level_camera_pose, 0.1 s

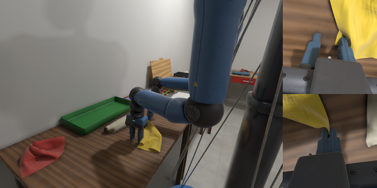R 66 422 795, -19 94 -28, -84 0 55, 3. L -7 439 620, 0 100 0, 84 0 -55, 35. Base. Camera 456, 1 32 95, 100 -4 0
R516606449481594472416500555003 L498610405500600500584500445035 B500500500

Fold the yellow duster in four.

R516606449481594471416500555002 L499610405501600499584499445029
